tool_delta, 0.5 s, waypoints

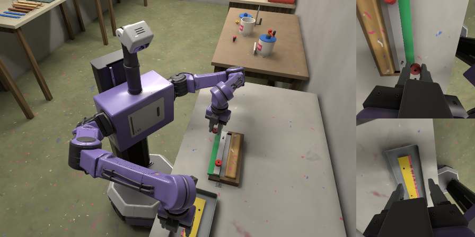R 4 736 286, 0 100 0, -95 0 33, 64. L 176 792 731, 0 100 0, -87 0 49, 27. Base. Camera 871, 1 70 71, 100 -1 0

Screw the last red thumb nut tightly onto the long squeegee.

R500500500 L489459508500500429473
